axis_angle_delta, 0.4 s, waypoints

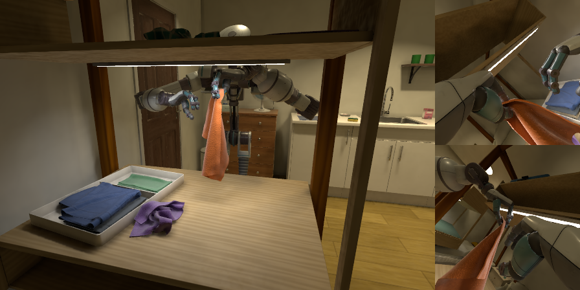R 721 -54 1217, 51 61 -61, 39 48 79, 45, tips 22 25 153, 30 91 154, 6 91 154. L 785 84 1301, 59 -16 -79, -62 55 -57, 0, tips 21 -48 154, 28 -66 155, 7 -62 155. Base. Camera 1846 365 1383, -93 -25 -27, -25 97 0

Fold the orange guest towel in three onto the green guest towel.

right position: -0.1 -1.0 -1.4; rotation: 0.61 0.76 -0.22 11.9; thumb: 0.0 -0.1 0.0; index: 0.0 0.0 0.0; middle: 0.0 0.0 0.0
left position: 0.3 -0.9 0.1; rotation: -0.26 -0.78 -0.57 3.5; thumb: 0.5 -3.6 -1.6; index: 0.1 2.3 -1.1; middle: -0.1 1.3 -0.7
base: 0.0 0.0 0.0
